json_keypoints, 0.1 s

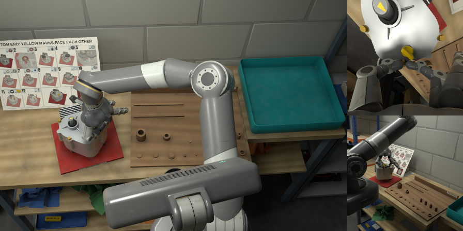R 553 293 164, 0 0 -100, 72 -69 0, 4, tips 0 -16 158, 30 121 160, 0 12 160, -30 121 160. Base. Camera -229 240 1441, 52 -15 -84, -21 -98 4
{"arm": {"points": [553.3, 292.5, 284.2, 544.5, 301.3, 164.2, 562.2, 284.5, 164.1], "thumb": [0.0, -16.2, 158.2], "index": [30.3, 120.9, 160.3], "middle": [0.0, 11.5, 159.7], "ring": [-30.3, 121.3, 160.1]}, "base": [0.0, 0.0, 0.000]}

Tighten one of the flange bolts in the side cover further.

{"arm": {"points": [553.5, 292.6, 283.0, 546.2, 299.9, 163.0, 560.7, 286.1, 163.0], "thumb": [0.0, -11.5, 155.5], "index": [30.3, 117.9, 162.2], "middle": [0.0, 7.3, 157.7], "ring": [-30.3, 120.3, 161.1]}}
